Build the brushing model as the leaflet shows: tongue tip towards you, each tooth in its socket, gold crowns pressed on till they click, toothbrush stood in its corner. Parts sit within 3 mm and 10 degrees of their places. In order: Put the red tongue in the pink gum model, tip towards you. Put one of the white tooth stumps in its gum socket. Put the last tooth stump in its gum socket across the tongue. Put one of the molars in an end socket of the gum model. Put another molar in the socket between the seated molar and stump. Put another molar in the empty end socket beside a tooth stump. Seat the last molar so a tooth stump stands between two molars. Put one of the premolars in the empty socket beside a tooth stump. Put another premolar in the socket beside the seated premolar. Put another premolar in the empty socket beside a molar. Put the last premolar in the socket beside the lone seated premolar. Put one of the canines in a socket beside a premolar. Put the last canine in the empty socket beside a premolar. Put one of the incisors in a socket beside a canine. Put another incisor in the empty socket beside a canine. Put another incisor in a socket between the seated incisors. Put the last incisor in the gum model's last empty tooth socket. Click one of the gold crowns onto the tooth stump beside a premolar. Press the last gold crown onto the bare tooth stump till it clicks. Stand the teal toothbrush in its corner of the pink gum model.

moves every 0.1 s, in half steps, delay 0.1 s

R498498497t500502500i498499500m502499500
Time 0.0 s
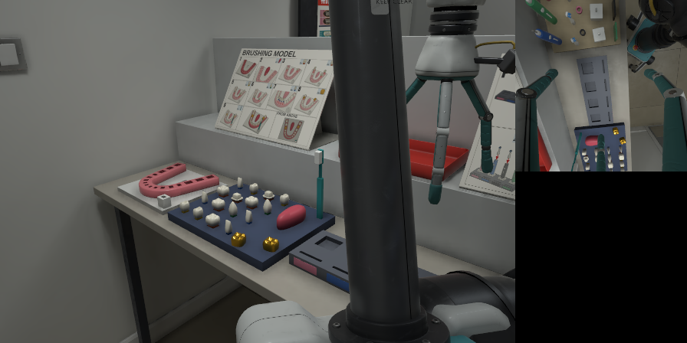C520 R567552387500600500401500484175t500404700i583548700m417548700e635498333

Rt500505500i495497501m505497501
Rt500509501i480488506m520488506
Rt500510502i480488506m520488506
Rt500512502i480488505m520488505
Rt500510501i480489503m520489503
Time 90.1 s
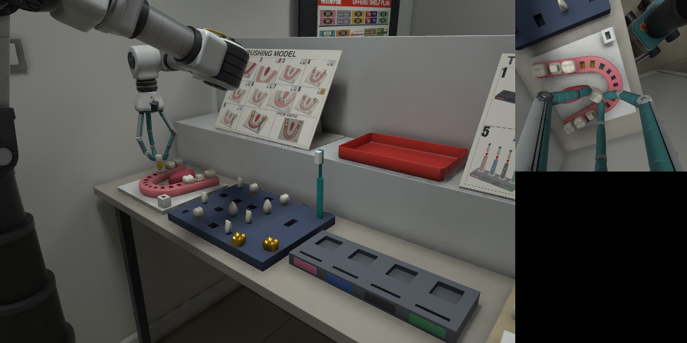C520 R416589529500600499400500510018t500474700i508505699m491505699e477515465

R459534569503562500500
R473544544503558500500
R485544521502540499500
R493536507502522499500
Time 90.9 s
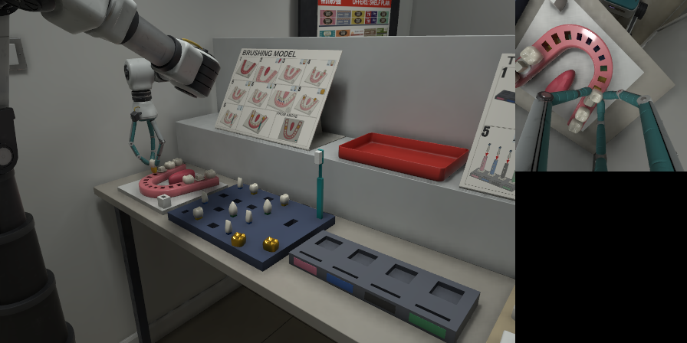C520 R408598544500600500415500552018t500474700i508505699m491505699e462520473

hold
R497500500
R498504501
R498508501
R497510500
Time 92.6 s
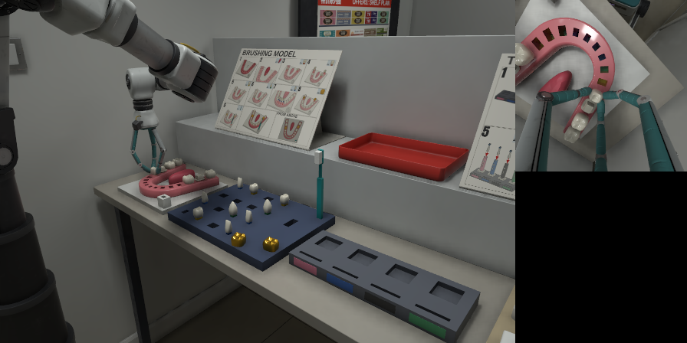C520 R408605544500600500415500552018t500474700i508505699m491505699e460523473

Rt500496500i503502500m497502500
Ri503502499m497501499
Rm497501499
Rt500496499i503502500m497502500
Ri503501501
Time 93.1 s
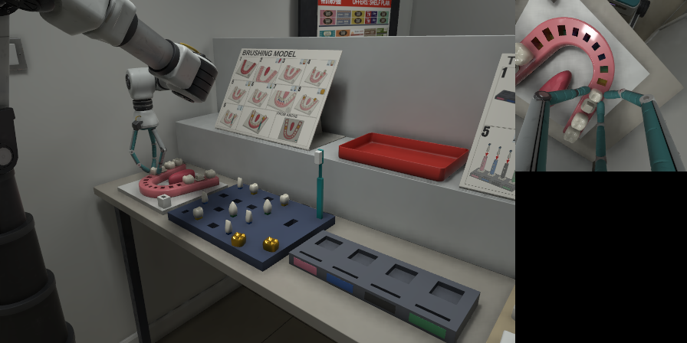C520 R408605545500600500415500552025t500470700i511507698m488506699e460523473

Rt500497500
Rt500499500i501500501
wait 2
R499484498
R500466497
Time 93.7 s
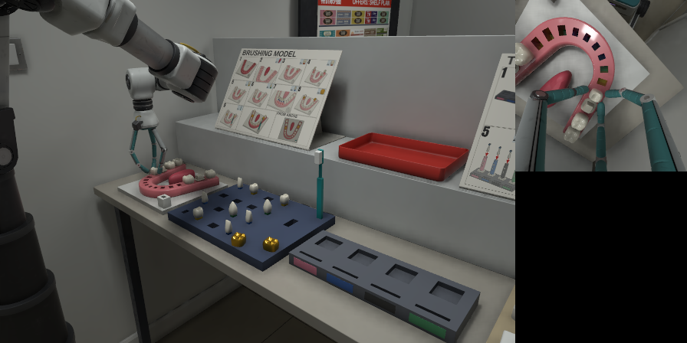C520 R408605544500600500415500552030t500466699i513508699m487508699e460523473

R503442490502492499500
R511430477500482500500
R529438444500466500500e566470472
R551454411500452500500
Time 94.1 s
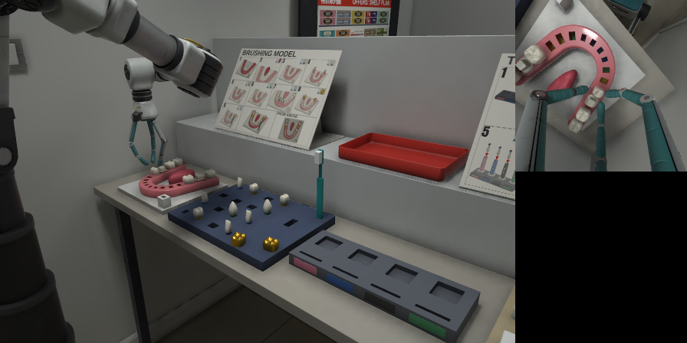C520 R409596543500600501412500547030t500466699i513507699m487508699e463520472

R571474379500442500500
R582488364497438500500
R585496354497436500500
R586498356497436500500
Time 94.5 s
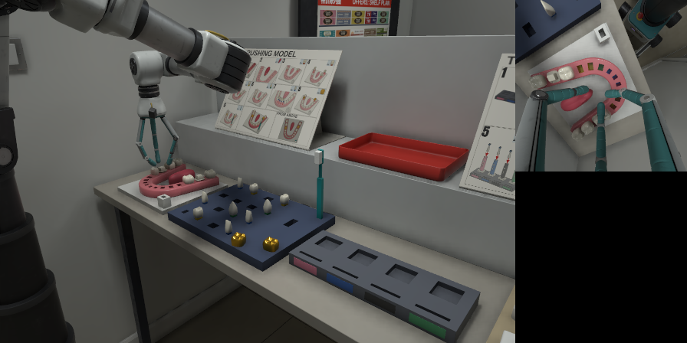C520 R421592524500600501401500516030t500466699i513507699m487508699e480516460

R585498354497436500500
R585498354497436500500
R585498354497438500500
R583498356497438500500
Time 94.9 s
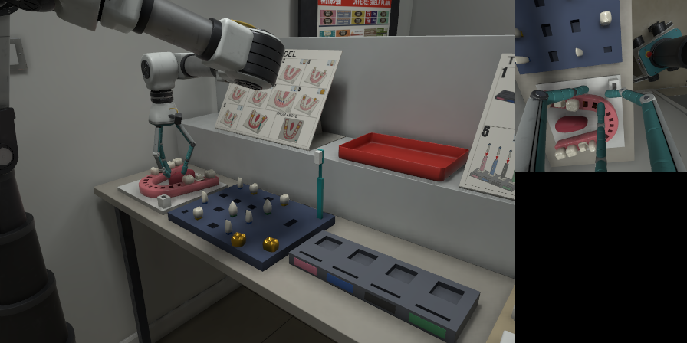C520 R437592500500600501402500479030t500466699i513507699m487508699e497511439

R580500358497436500500
R577506368499436498500
R561528394499436498500
R544554424499440498500
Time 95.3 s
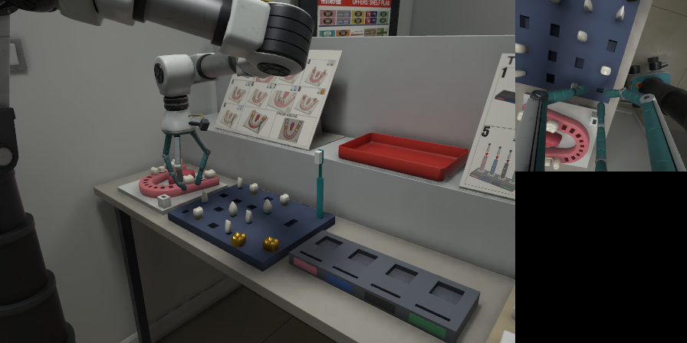C520 R451593477500600501416501446030t500466699i513507699m487508699e508502415

R523568456498458501500
R510568480
R501556492500492500500e497510500
R498540497
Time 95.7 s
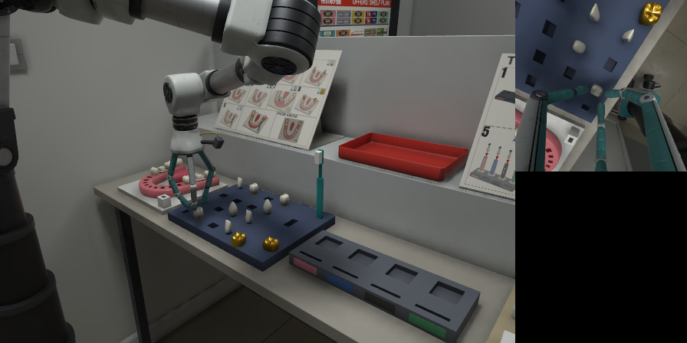C520 R455604469500600500431500428030t500466699i513507699m487508699e509500406

R499522498
hold
R497502500
hold
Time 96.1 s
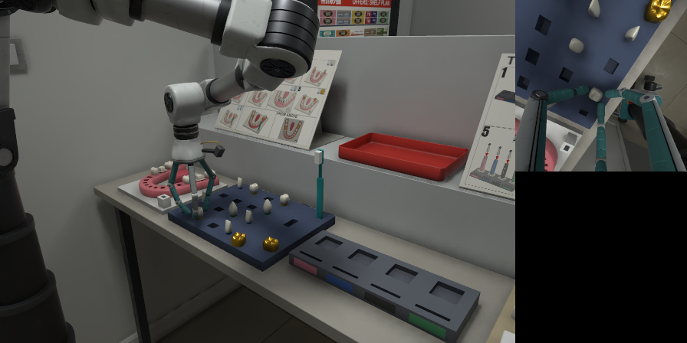C520 R455608469500600501431500428030t500466699i513507699m487508699e508502407

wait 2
Rt500504500i496498500m504498500
hold
Ri496498500
Rt500504500i495497499m504498499
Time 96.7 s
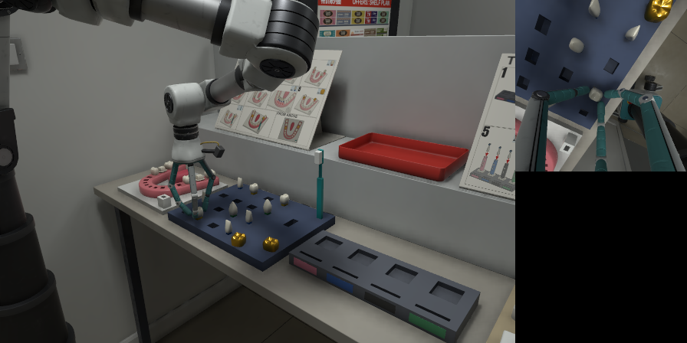C520 R455608469500600501431500428024t500469699i510506699m489506699e508502407

Rt500504500i495497499m504498499
Rm504498499
Rt500504500i495496498m504497499
Ri495495498m503497500
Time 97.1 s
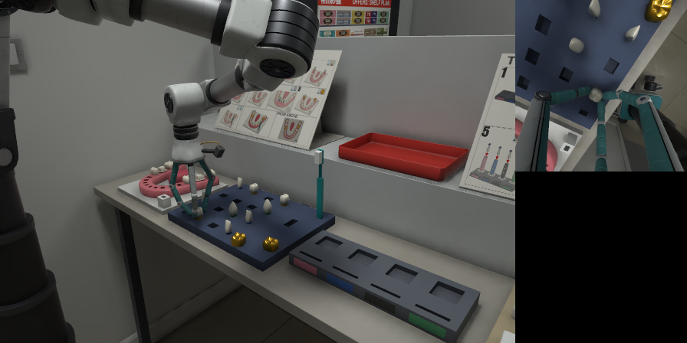C520 R455608469500600501431500428018t500471700i507505699m493505699e508502407

Ri495494497
Rt500506500i495493498m503497500
Rt500507499m504496499
Ri496493498m505495498
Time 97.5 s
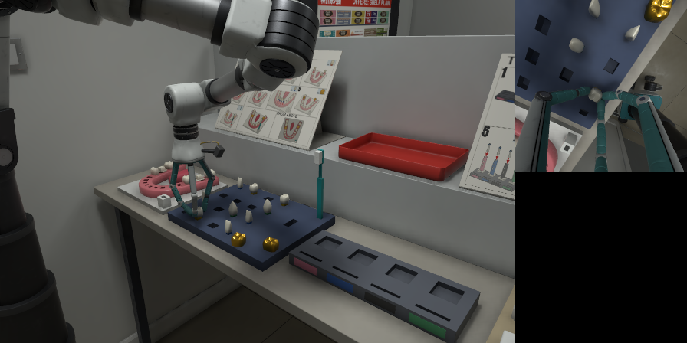C520 R455608469500600501431501428017t500471701i507504699m493504699e508502407

hold
hold
R497486500
R497468500
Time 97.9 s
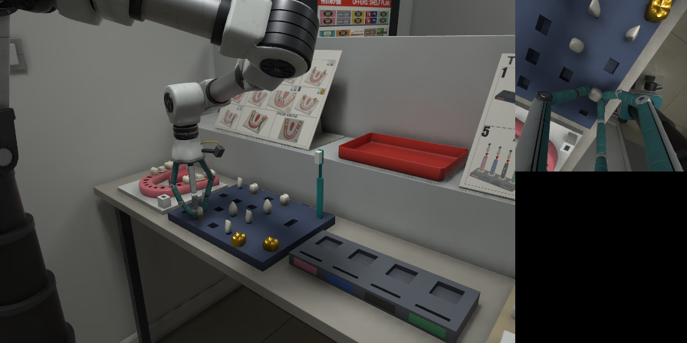C520 R455608469500600501431501428016t500471701i507503699m494503699e508502407

R496444501500508500500
R492424506500518500500
R477412526500532500500
R457412553500540500500
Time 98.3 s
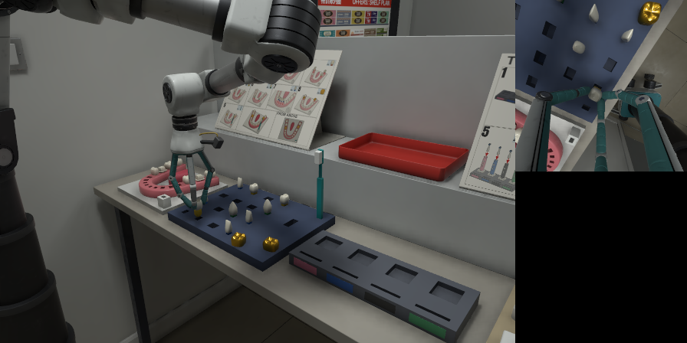C520 R455601470500600501428501430016t500471701i507503699m494503699e509499406

R433432588498544501500
R415460611497546500500
R406480625497546500500e451552647
R399490630499548498500e439548648
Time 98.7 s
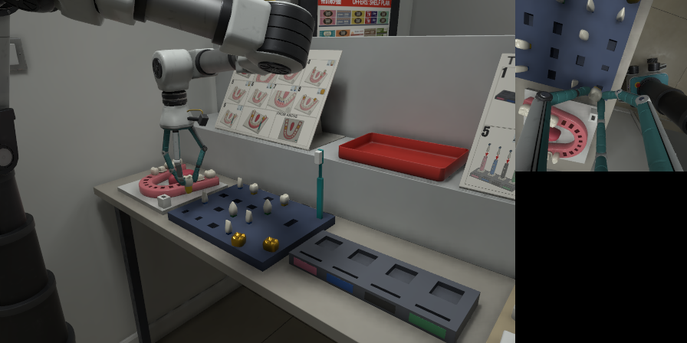C520 R446590482500600500414500450016t500471701i507503699m494503699e507503419

R399494630502548499500
R399496630502546499500
R400498632502546499500
R402498631502546499500
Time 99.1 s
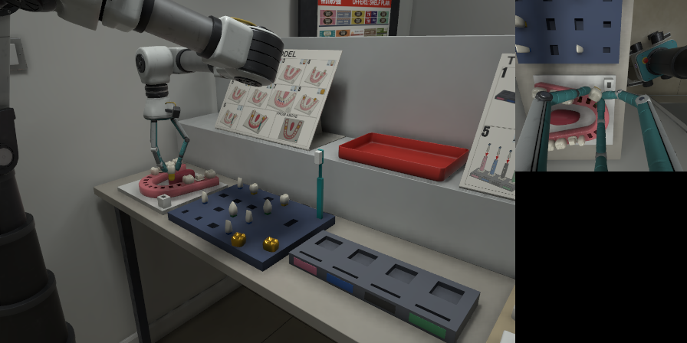C520 R430589504500600500403500475016t500471701i507503699m494503699e495511444

R404498627502548499500
R410500617503548500500
R419508603503546500500
R432520587503546500500
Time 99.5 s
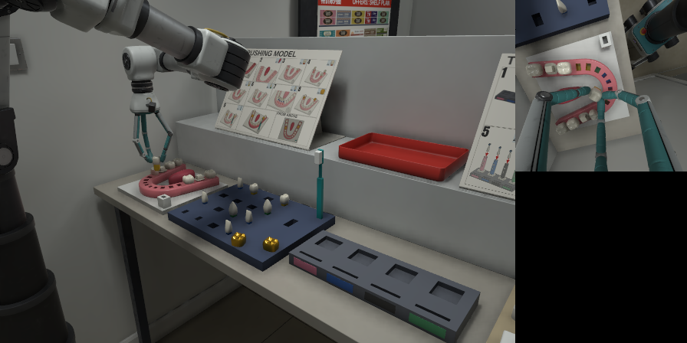C520 R414589525500600499400500502016t500471701i507503699m494503699e477515464

R450534561502546499500
R468546538502544499500
R483544517503532500500
R492536506
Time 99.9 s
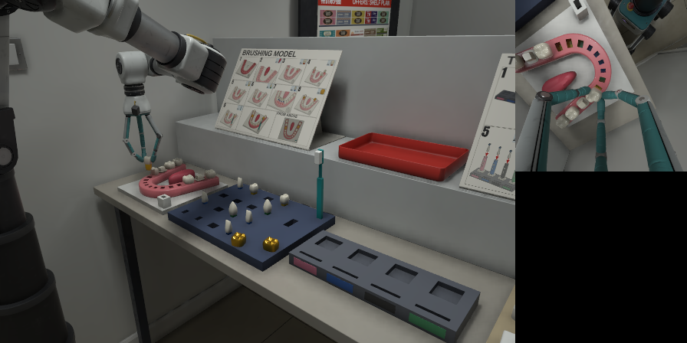C520 R405594538500600499404501529016t500471701i507503699m494503699e465519472

R498520501
hold
R499502498
hold
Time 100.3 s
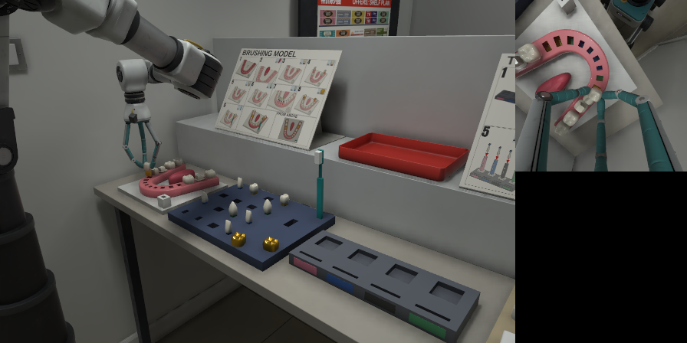C520 R404599539500600500407500536016t500471701i507503699m494503699e463521472

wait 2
R499500498
R499504498
R499506498
R499510498
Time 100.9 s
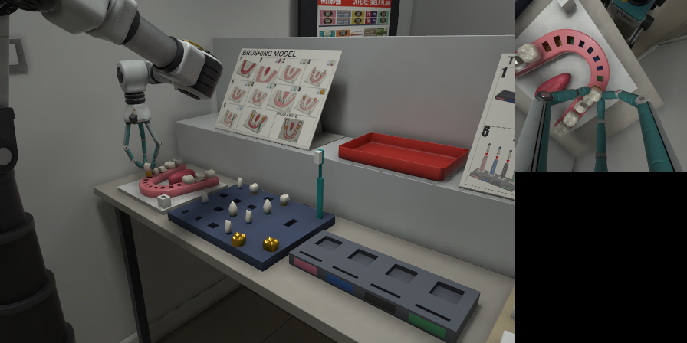C520 R404599539500600500407500536016t500471701i507503699m494503699e463521471

R497510500
R497512500
R497512500
R499512498
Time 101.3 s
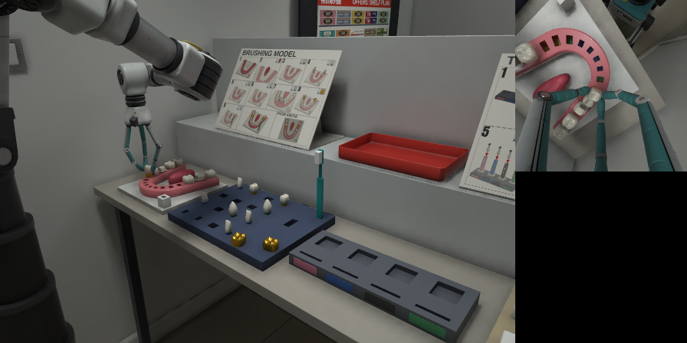C520 R404601539500600500407500536016t500471701i507503699m494503699e463522471

R499512498
R497512500
R497510500
R497510500
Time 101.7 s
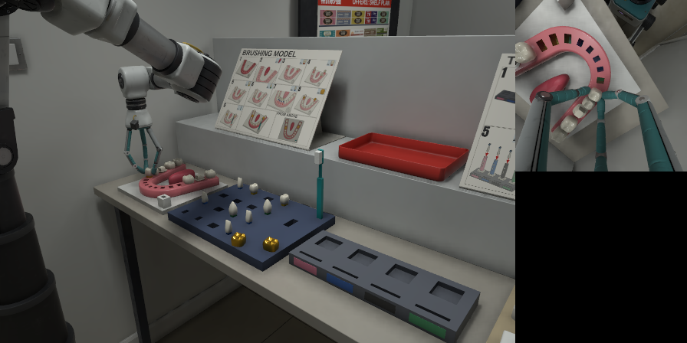C520 R405604539500600500407500536016t500471701i507503699m494503699e462523471

hold
hold
hold
Rt500495500i503502499m497502499
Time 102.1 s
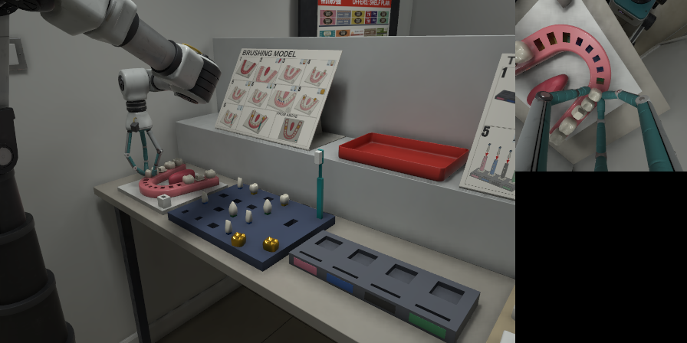C520 R404605539500600500407500536016t500471701i507503699m494503699e462523471

hold
hold
Rt500496500i504503501m496502501
Rt500498499i504502501m496502501
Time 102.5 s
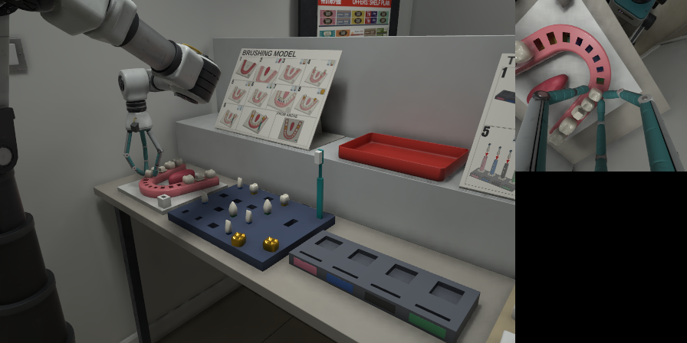C520 R404605539500600500407500536023t500466701i510505698m492505698e462523471

Rt500500499i503502501m496502501
Rt500502499
hold
hold
R499482498
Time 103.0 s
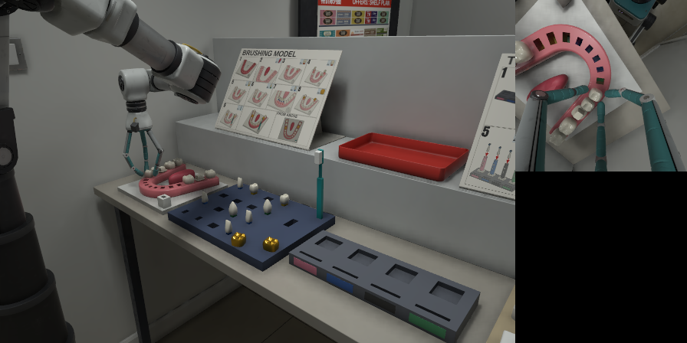C520 R404605539500600500407500536029t500466700i513507699m487507699e462523471

R499466498
R508442494499494498500
R523428488499484498500
R561436475499470498500
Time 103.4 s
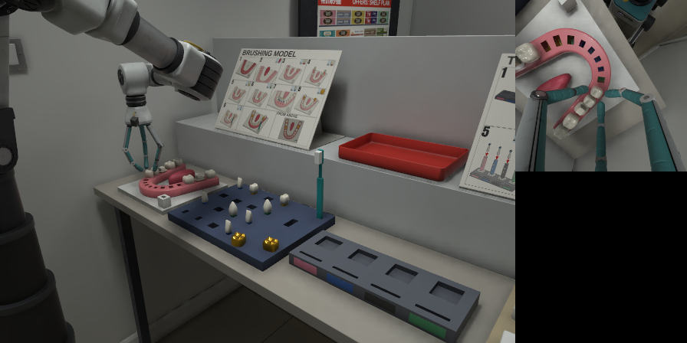C520 R405599538500600500406500534029t500466700i513507699m487507699e463522471

R599456460500458500500
R633476448500450500500
R650488441500446500500
R659494439500446500500
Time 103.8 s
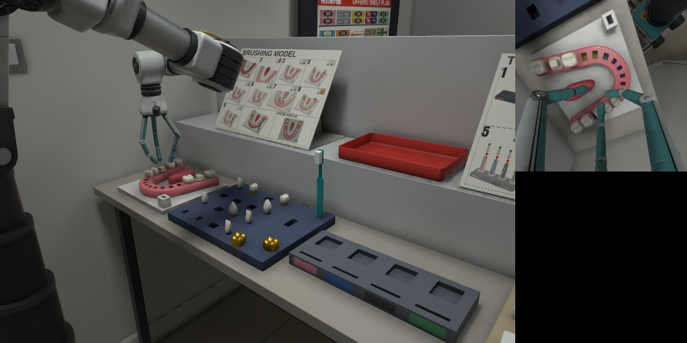C520 R422592532500600501401500511029t500466700i513507699m487507699e476516464

R659498439497446500500
R659498439497446500500
R657498438499446498500
R657496438500446500500
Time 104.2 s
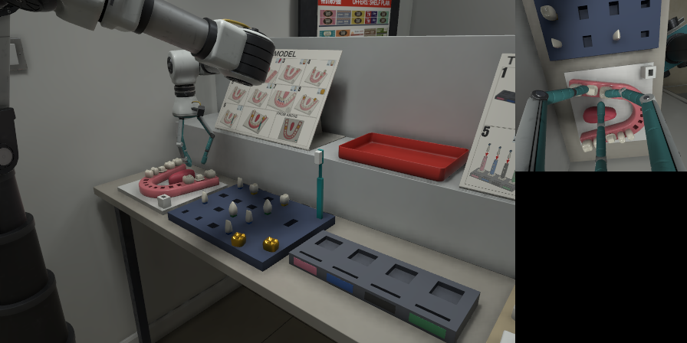C520 R450592522500600500402500479029t500466700i513507699m487507699e492511448

R657496438500446500500
R654498440500446500500
R648504445499446498500e539462417
R620526455499444498500e525476440
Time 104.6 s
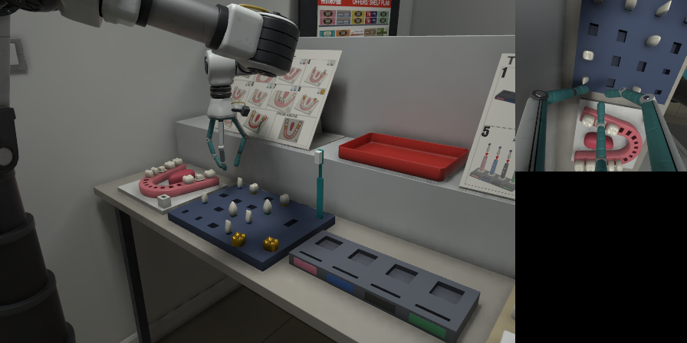C520 R476592513500600500413500450029t500466700i513507699m487507699e503504431

R589550465500448500500
R551566478500462500500
R522568489
R506558495500490497500
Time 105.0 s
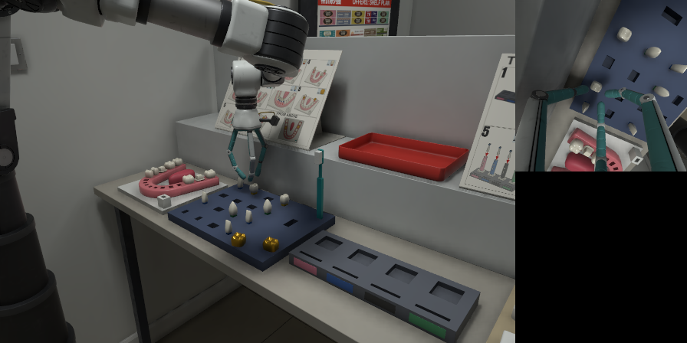C520 R491601507499600500429499429029t500466700i513507699m487507699e506502423

R499542498
hold
hold
R497500500
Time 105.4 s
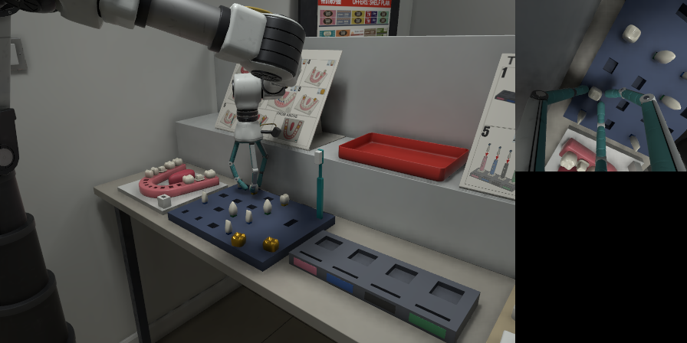C520 R491608507500600500431500427029t500466700i513507699m487507699e505505424

hold
R497498500
hold
Rt500504501i496498500m504498500
hold
Rt500505500i496498499m504498499
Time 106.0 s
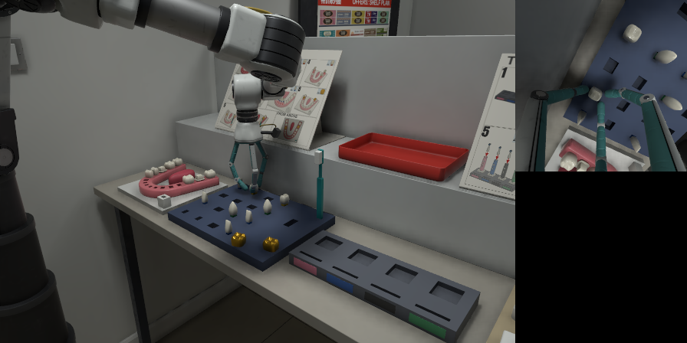C520 R491608507501600500431500427028t500467700i513507699m488507699e505506424

Rt500506499i495498499m505497499
Rt500506499i495497499m505497499
Rt500506499
Rt500506499i496496499m505497499
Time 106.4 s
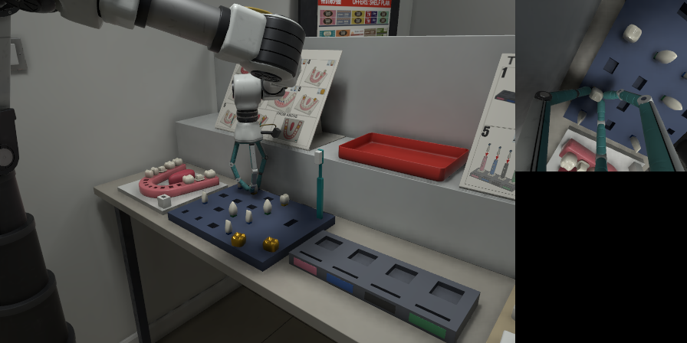C520 R491608507501600500431500427018t500472700i508505699m492505699e505506424

Rt500507499i495495498m506496498
Rm506495497
Rt500507498i495494497m505494497
Rt500508498
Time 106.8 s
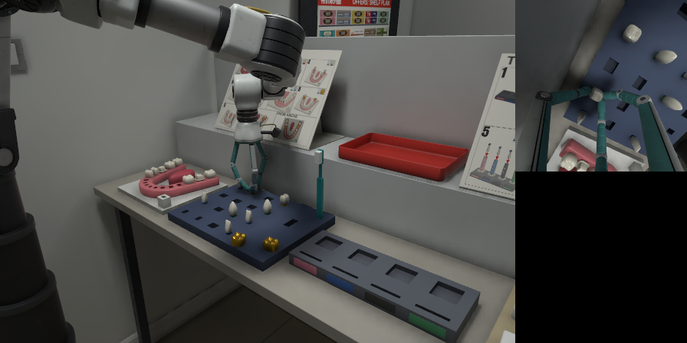C520 R491608507501600500431500427017t500472700i508505699m494505699e505506424

hold
hold
R497482500
R497464500500498500500
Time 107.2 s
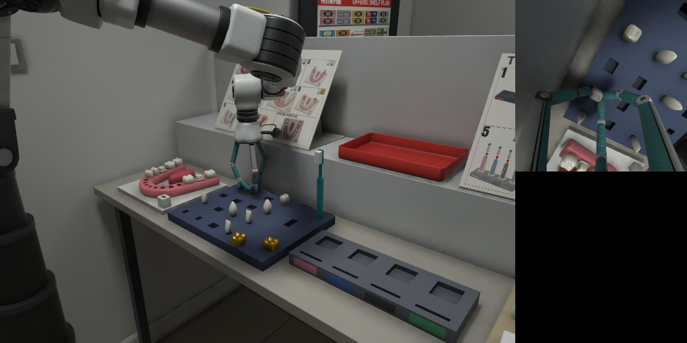C520 R491608507501600500431500427017t500472700i508504699m494504699e505506424

R494440499500486500500
R487422499500470500500
R462414505500452500500
R431414511498440501500
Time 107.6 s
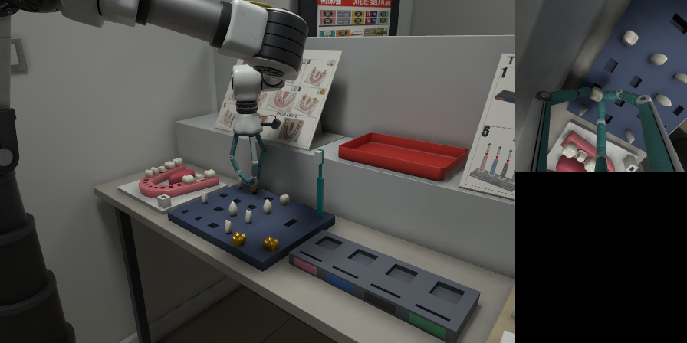C520 R491600507501600500436501423017t500472700i508504699m494504699e506503423

R396436516498434501500
R369460524498430501500
R353482525500430500500
R348492526500430500500
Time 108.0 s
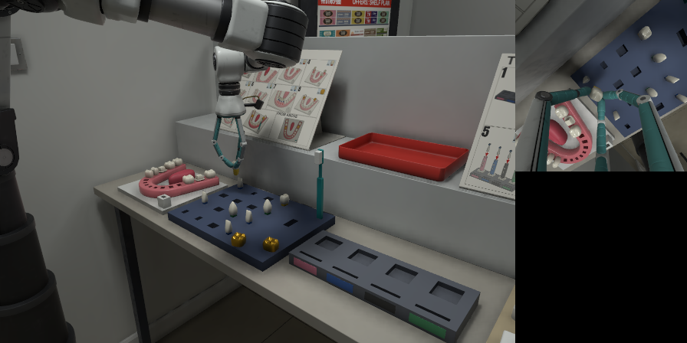C520 R477589510500600500468500405017t500472700i508504699m494504699e506500427

R352496524500430500500e465516577
R360498522500430500500
R379506521500430500500
R397520515500430500500
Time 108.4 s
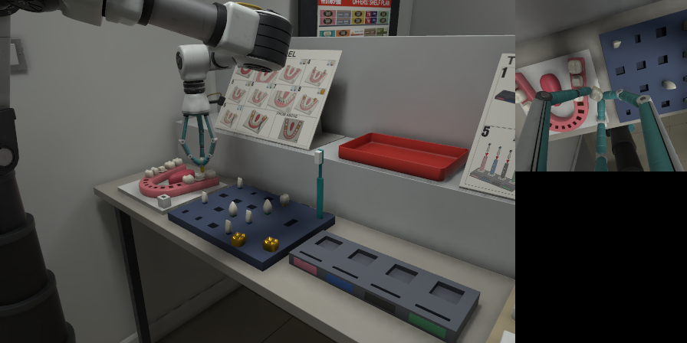C520 R452589514500600500508500400017t500472700i508504699m494504699e500503440

R427534511498430501500
R450542506501434502500
R474542504501454502500
R487534499501474502500
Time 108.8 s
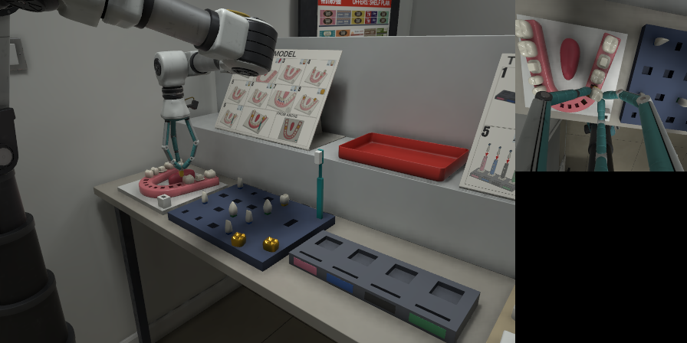C520 R438594516500600500547499412017t500472700i508504699m494504699e494506449

R494522499
hold
hold
hold
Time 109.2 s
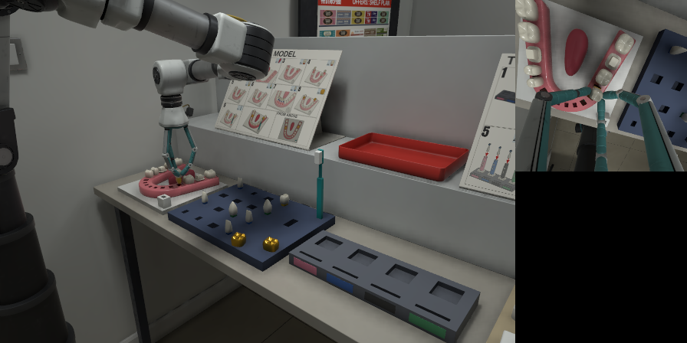C520 R437598517500600500557500418017t500472700i508504699m494504699e493508450

hold
R498498497
R499500496
R499504496500500497500
R499508498
R497510500
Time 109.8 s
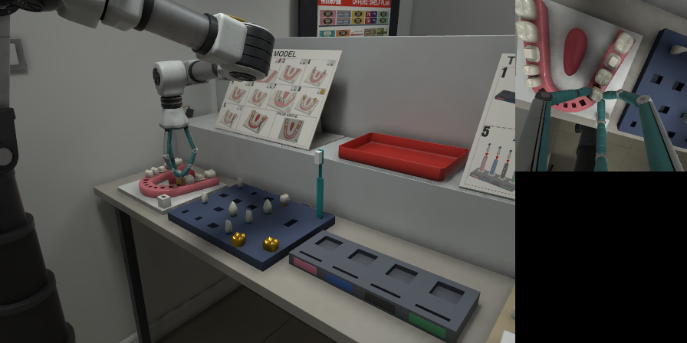C520 R437599516500600500556500417017t500472700i508504699m494504699e493508449

R497512500
R499512498
R499512498
R499512498
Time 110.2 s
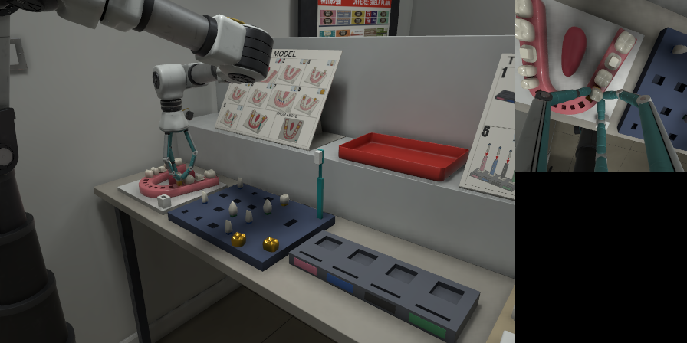C520 R437601516501600500557500418017t500472700i508504699m494504699e492509450

R498514497
R498512497
R498512497
R499508498
